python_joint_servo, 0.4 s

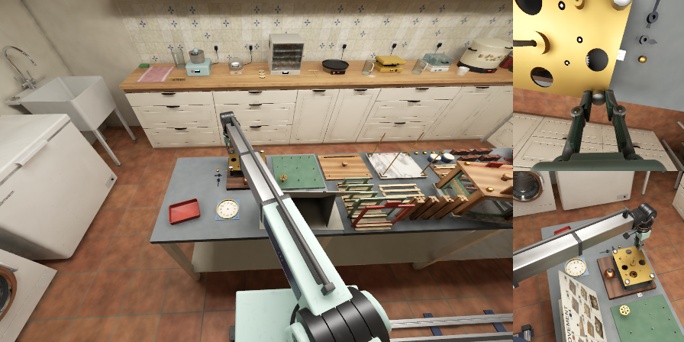R joints -18 86 232 234 0 -86 5, 930 283 110, 0 0 -100, -23 97 0, 23. Torso joints 711. Base. Head -2 48. Camera 34 167 900, 67 -3 -74, -4 -100 0
arm.servo_j([-0.311, 1.502, 0.232, 0.234, -0.001, -1.501, 0.083])
arm.gripper.move(0.023)
torso.move(0.711)
base.move(0.000, 0.000, 0.000)
head.move(-0.043, 0.831)

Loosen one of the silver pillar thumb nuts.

arm.servo_j([-0.311, 1.502, 0.232, 0.234, 0.000, -1.501, -0.997])
arm.gripper.move(0.000)
